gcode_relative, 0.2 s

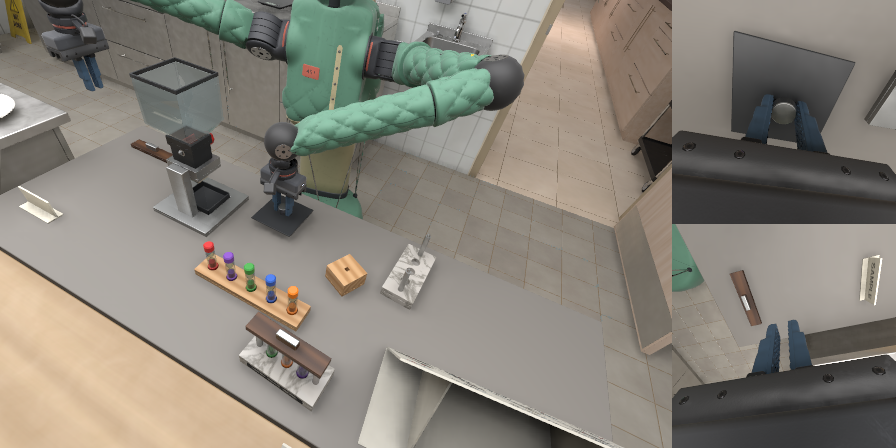R 681 -464 271, 0 0 -100, 97 -25 0, 12. L 726 36 45, 0 0 -100, -28 -96 0, 27. Base. Camera 1384 248 687, -71 -7 -70, -21 97 12

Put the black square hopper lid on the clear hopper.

T1 G91 G1 X-0.5 Y0.0 Z0.3
T2 G91 G1 X2.6 Y-4.7 Z41.4 A0.0 B0.0 C0.2 S0.2
